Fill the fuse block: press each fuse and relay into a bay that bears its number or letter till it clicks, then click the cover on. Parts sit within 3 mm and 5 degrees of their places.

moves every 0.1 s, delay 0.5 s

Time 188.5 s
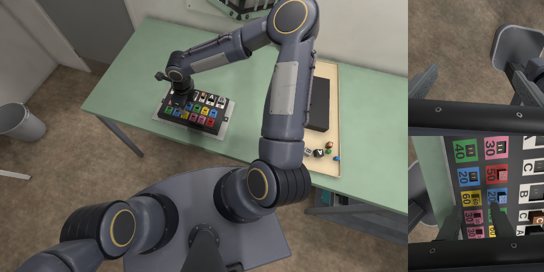C566 R480662355500600499533501594041e546563342 L374599256500600500594500535110e426542197 E485566

R564506482500504500500e535484464
R565507482500505499500e531484461
R563506482500505499500e526485460
R562506481500504500500
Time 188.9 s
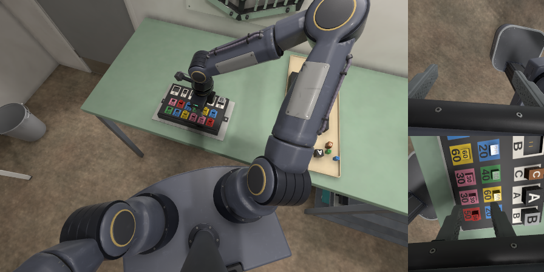C566 R500660350500600500537500593041e562556334 L374599256500600500594500535110e426542197 E485566

R564506480500504500500
R563506479499504500500
R564506479499504499500
R564506478500504499500
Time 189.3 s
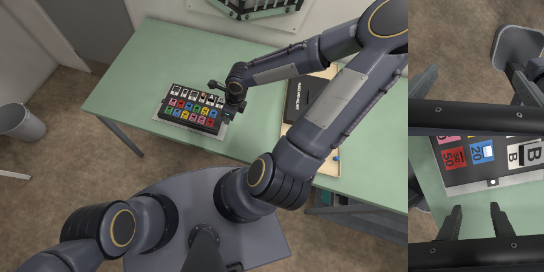C566 R527662343500600500543500590041e577549319 L374599256500600500594500535110e426542197 E485566

R563506477500504499500
R562506476500505500500
R561507476500504500500
R561507475500504499500
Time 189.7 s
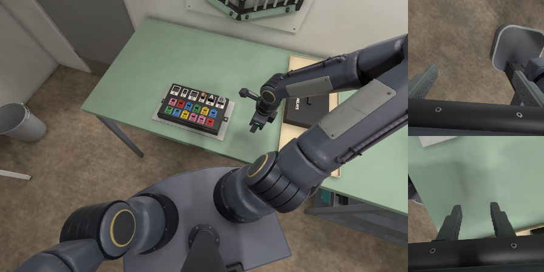C566 R552665335499600500548501588041e584543302 L374599256500600500594500535110e426542197 E485566

R558508475500504499500e515507482
R545510479
R529512486500501500500
R515509493
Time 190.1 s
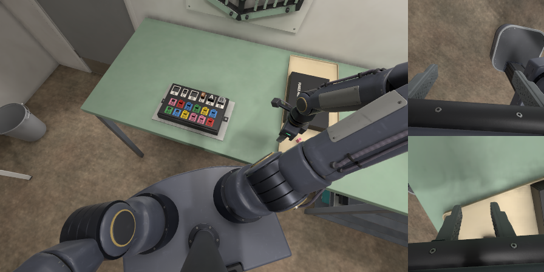C566 R578668325499600499554501584041e586540290 L374599256500600500594500535110e426542197 E485566

hold
hold
hold
hold
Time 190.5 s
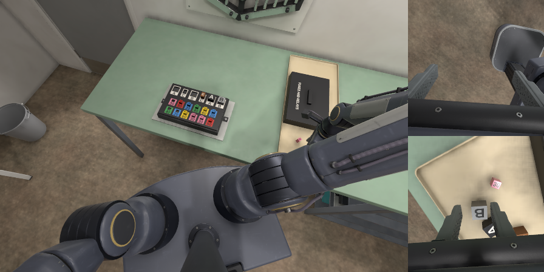C566 R601671316499600500559500581041e592542283 L374599256500600500594500535110e425542197 E485566

hold
R499500501
hold
R499499501
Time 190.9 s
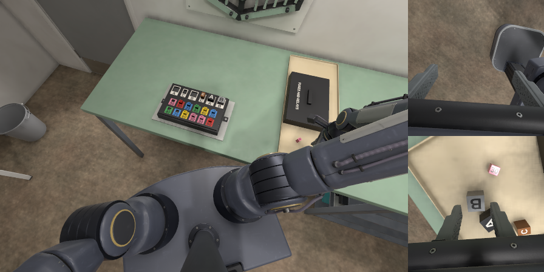C566 R605674314499600500559501581041e595544282 L374599256500600500594500535110e425542197 E485566

R499499500
hold
R500501500500501500500
R500505500
R499511500500501500500
R499514499
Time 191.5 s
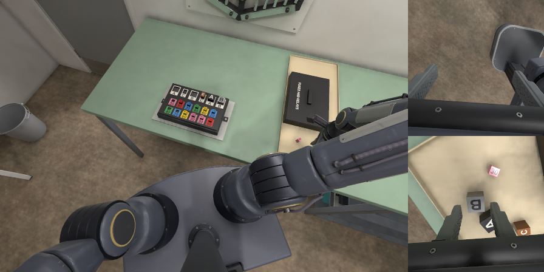C566 R605673314500600500559500581041e594544283 L374599256500600500594500535110e425542197 E485566

R500515500
R500511500
R500506500
R500502499
hold
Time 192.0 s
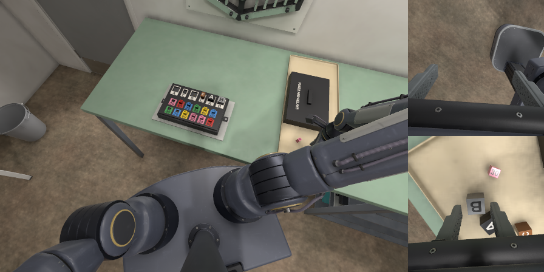C566 R604676314499600500560501580041e596546284 L374599256500600500594500535110e425542197 E485566

hold
hold
hold
R500500500500500500460
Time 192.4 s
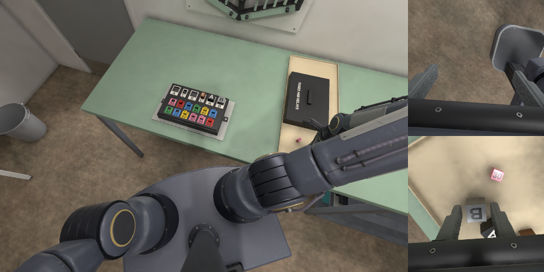C566 R604680314499600500560501580041e599549286 L374599256500600500594500535110e425542197 E485566

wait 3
R499499500
hold
R499497500
R500484500
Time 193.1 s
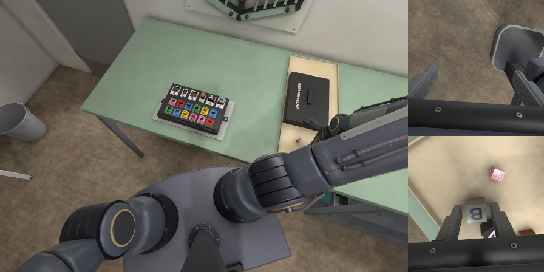C566 R605681314499600500560501580040e599549287 L374599256500600500594500535110e425542197 E485566

R499469501
R490456505500496500500
R479453512500490500500
R463466521500483500500
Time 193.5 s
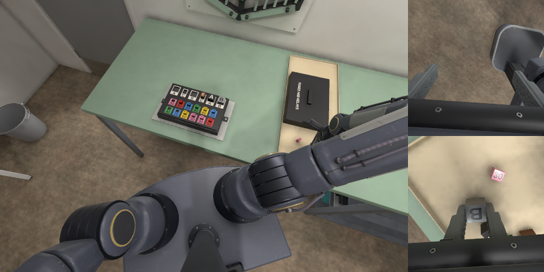C566 R604681314499600500560501580027e599549287 L374599256500600500594500535110e425542197 E485566

R450482528500477500500
R443494532500474500500
R442498533500473501500
R442500534500474501500
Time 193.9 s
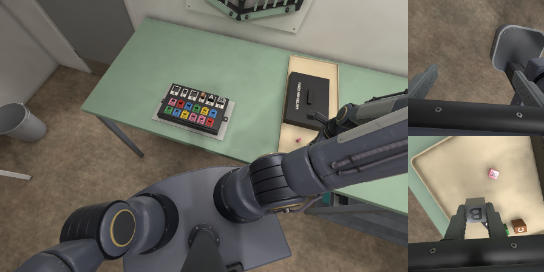C566 R602667316500600500557500582027e591541282 L374599256500600500594500535110e425542197 E485566

R443500533500474501500e518519530
R442500533500474500500e517523537
R442500532500474500500
R443500532501474501500
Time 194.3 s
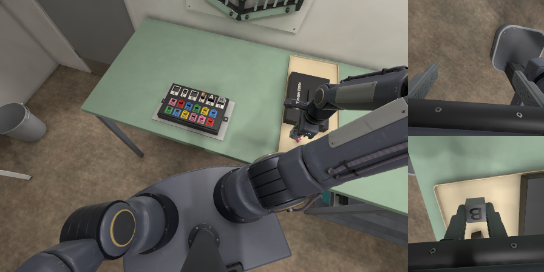C566 R582660327501600499527500596027e582536283 L374599256500600500594500535110e426542197 E485566

R443500533501474501500
R442500533500473501500
R442500533500473500500
R442500533500473500500
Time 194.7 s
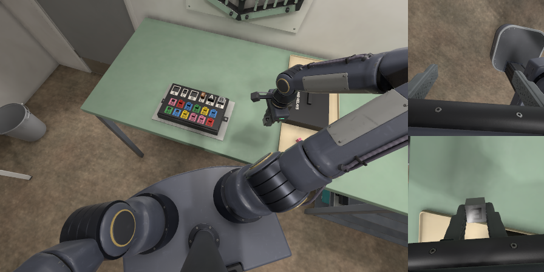C566 R558660341501600499489501599027e588543296 L374599256500600500594500535110e425542197 E485566

R443499532501474500500e472530546
R442499532501474501500
R444500531501474501500
R443501532500474500500
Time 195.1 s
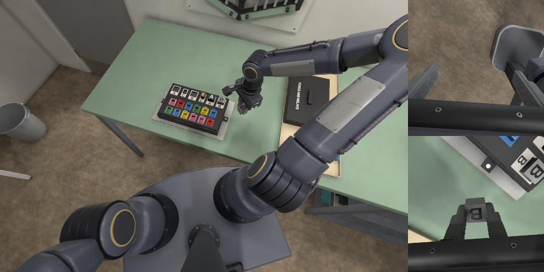C566 R534660354500600499453501588027e587554316 L374599256500600500594500535110e426542197 E485566

R444503531501474500500
R456510524501480501500
R469517517501485501500
R484517510
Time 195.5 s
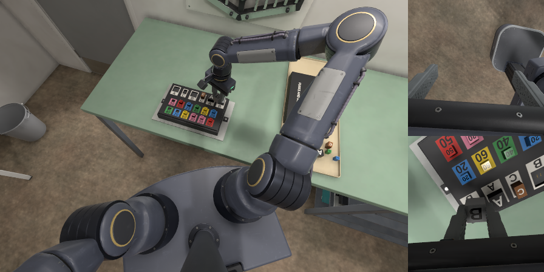C566 R510660368500600499424501565027e576567336 L374599256500600500594500535110e426542196 E485566

R495513504501497500500
R501506500
R502502499
hold
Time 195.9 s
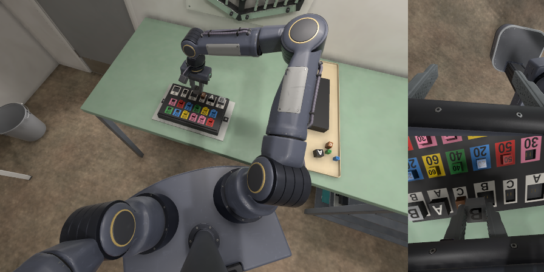C566 R490663379501600499407501536027e558578348 L374599256500600500594500535110e426542196 E485566

hold
hold
hold
R502499499
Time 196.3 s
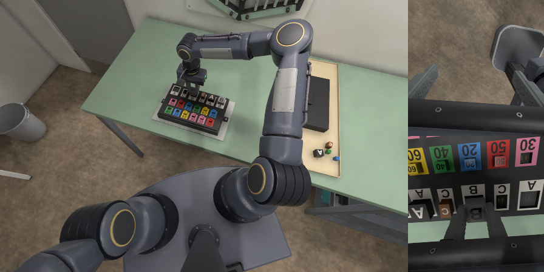C566 R487668381501600500405501532027e553582351 L374599255500600500594500535110e426542196 E485566

R502498498e503502500
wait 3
R501501499
R500503499
R500504499
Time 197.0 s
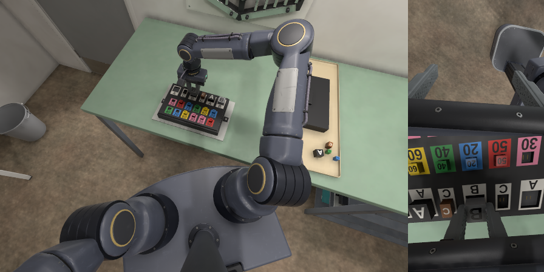C566 R487668381501600500405501532027e554582351 L374599256500600500594500535110e426542196 E485566

R500504500
R501507500
R501511499
R501515499
R501520499
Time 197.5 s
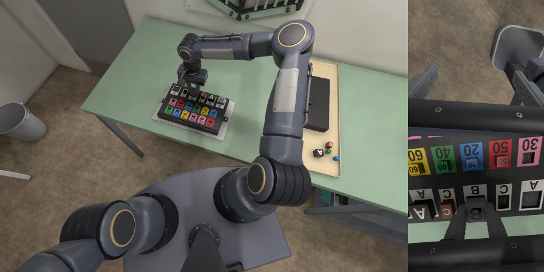C566 R487668381501600500405501532027e554583351 L374599256500600500594500535110e426542196 E485566

R501519500499501500500
R501516500
R501507499
R501499499
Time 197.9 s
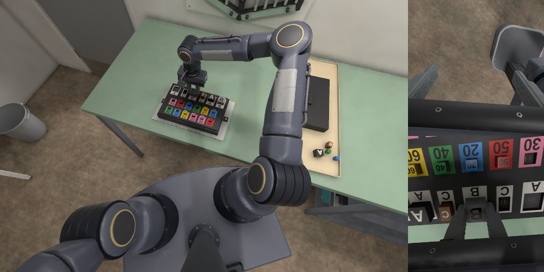C566 R487670381501600500405501532027e554584351 L374599256500600500594500535110e426542197 E485566

R501497499
hold
R500497499500500500500
hold
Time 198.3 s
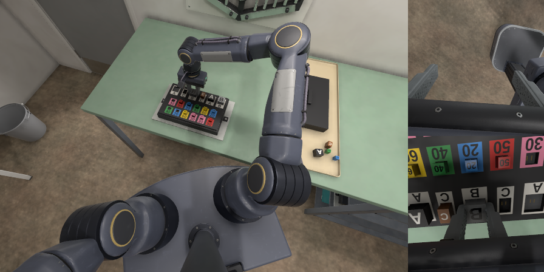C566 R487671382500600500405500532027e553585352 L374599256500600500594500535110e426542197 E485566

R500497499500500500513
hold
hold
hold
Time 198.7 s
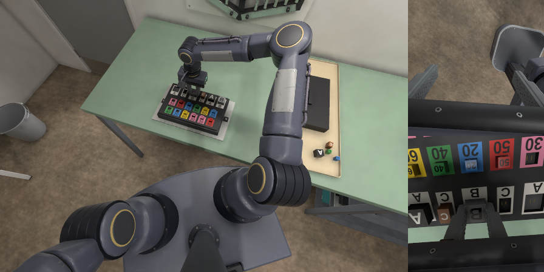C566 R487671381500600500405500532027e554584351 L374599256500600500594500535110e426542196 E485566

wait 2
R501498500
R501487500
R502474499500501500500e505490496
R509469496500505500500
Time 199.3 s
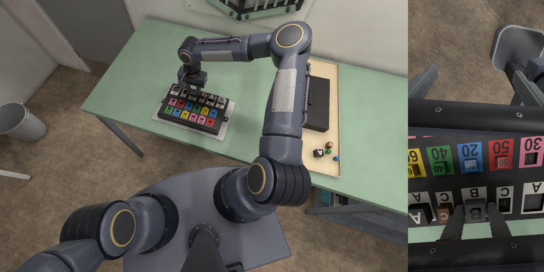C566 R487671381500600500405500532040e554584351 L374599255500600500594500535110e426542196 E485566

R519475492500512500489
R536485485500523500500
R550494479500532500500
R559501475500537500500
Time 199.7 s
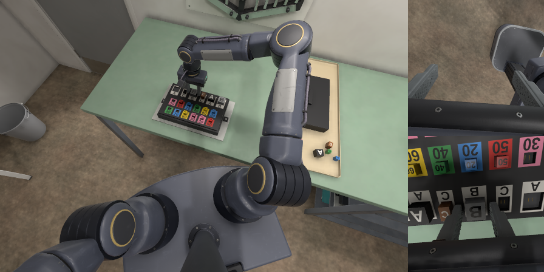C566 R487669381500600500405500532040e554583350 L374599256500600500594500535110e426542196 E485566

R560504474499539500500e542476468
R559505475499539500500e537479467
R560506475499540500500
R561505474500540500500
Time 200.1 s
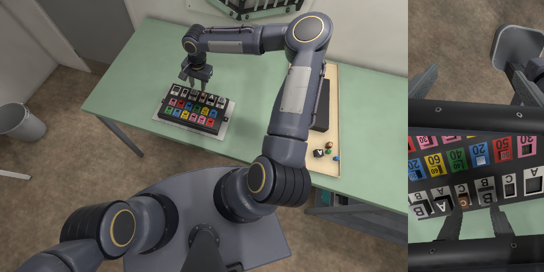C566 R494659378500600500412500548040e561575346 L374599256500600500594500535110e426542196 E485566

R560505474500539500500
R559505475500538500500
R559505475499539500500
R560505475499540500500
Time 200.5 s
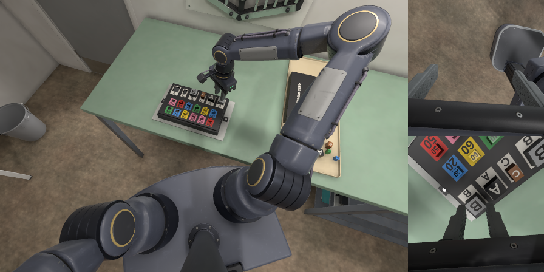C566 R518660368500600500450500586029e578564333 L374599256500600500594500535110e426542197 E485566

R560505475499539499500e508485465
R558505475500538499500
R560505475500539500500
R558505476500538500500
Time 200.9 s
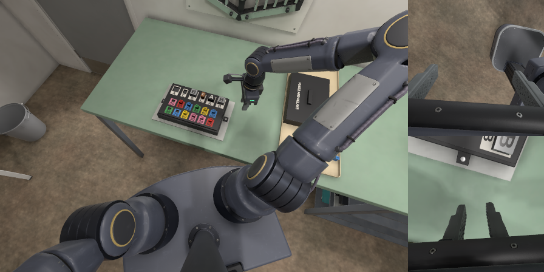C566 R543662358500600500504500600029e587554316 L374599256500600500594500535110e426542197 E485566

R559505475500539500500
R559505475500539499500
R558505476500538499500
R559506476500538500500
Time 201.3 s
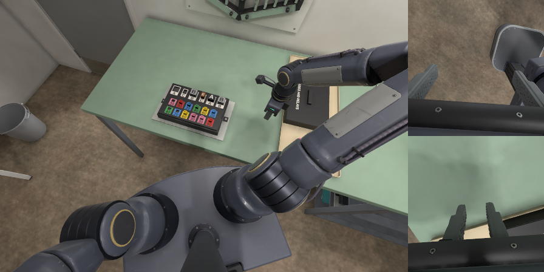C566 R567665347500600499557501582029e590547301 L374599256500600500594500535110e426542197 E485566

R559506475500539500500e513507487
R559507475499539500500
R555508477499536500500
R544510482500528499500
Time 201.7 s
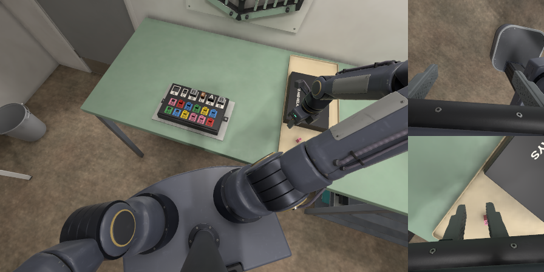C566 R592667337499600500592501539029e591544292 L374599256500600500594500535110e425542197 E485566

R530511487500520499500
R514507494500510499500
hold
hold
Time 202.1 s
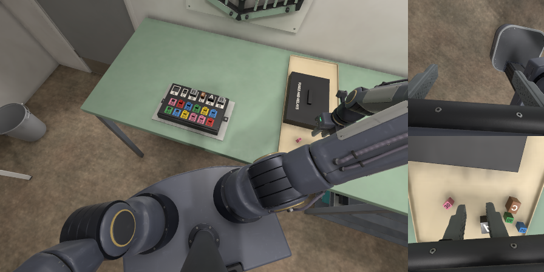C566 R616669327499600500599501484029e596547287 L374599256500600500594500535110e425542197 E485566

R499499500
hold
hold
R499500500
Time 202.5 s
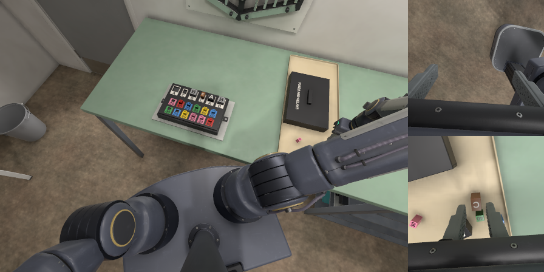C566 R629674322499600500589501454029e601551287 L374599256500600500594500535110e425542197 E485566

R498500501
hold
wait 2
R500504499
R500510499
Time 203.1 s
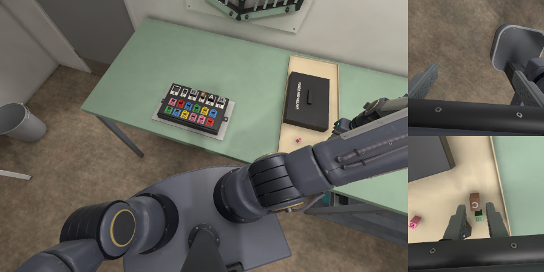C566 R630673322500600500589500454029e601551287 L374599256500600500594500535110e425542197 E485566

R500514500
R499515501
R499511500
R500506499
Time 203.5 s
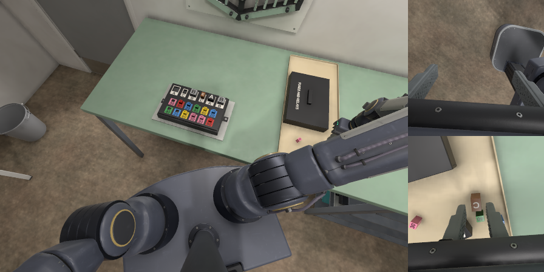C566 R629674322500600500589500455029e601551287 L374599256500600500594500535110e425542197 E485566

R500502499
hold
hold
hold
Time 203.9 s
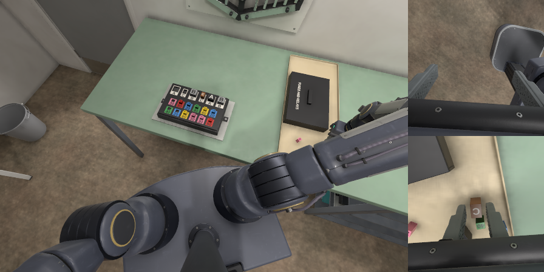C566 R629679322500600500589500455029e603554289 L374599256500600500594500535110e425542197 E485566

R500499500500500500471
hold
hold
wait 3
R499491500
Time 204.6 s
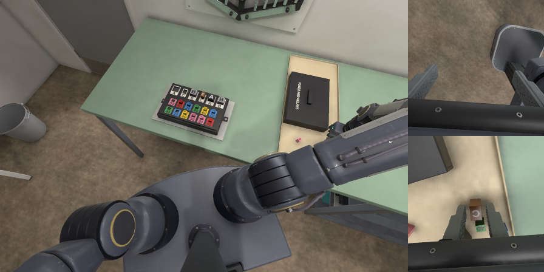C566 R629680322500600500589500455029e604555289 L374599256500600500594500535110e425542197 E485566

R499476500
R494461502500497500500
R483453506500490501500
R467459513500480501500
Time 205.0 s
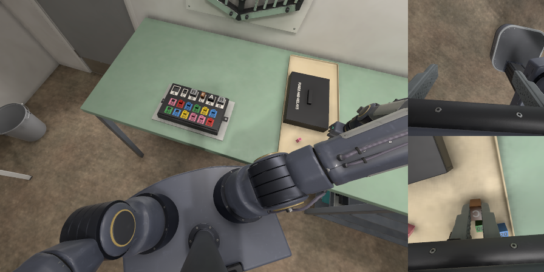C566 R629680322500600500589500455015e604555289 L374599256500600500594500535110e425542197 E485566

R452474520500471500500
R441489524500464500500e484488501
R437497526500461500500
R437500525500462500500
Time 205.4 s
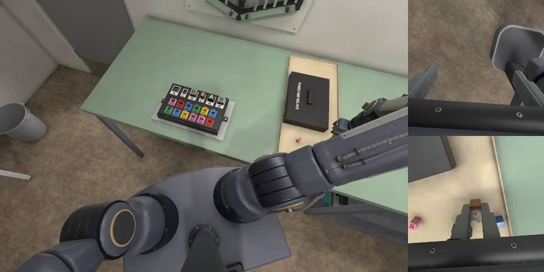C566 R629672322500600500590500456015e599550287 L374599256500600500594500535110e425542197 E485566

R437500526500462501500
R438500526500462501500
R439500525500462501500
R438500525500462500500
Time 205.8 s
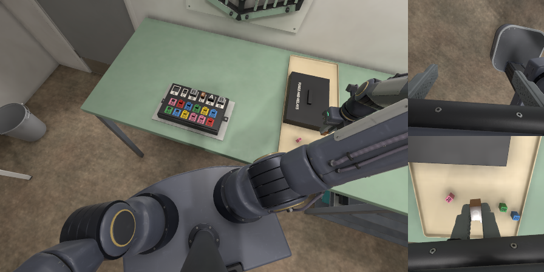C566 R611660329500600500600500492015e589541286 L374599256500600500594500535110e426542197 E485566

R437499526500462500500e506516530
R436500526500461500500
R438500525500462501500
R437500526500461501500
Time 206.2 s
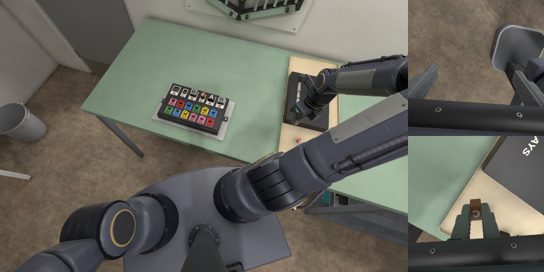C566 R585660340500600500589500546015e588541291 L374599256500600500594500535110e426542197 E485566

R439499525500462501500
R438499525501462500500
R438500525501462500500e479528546
R437500525500462500500e473531546
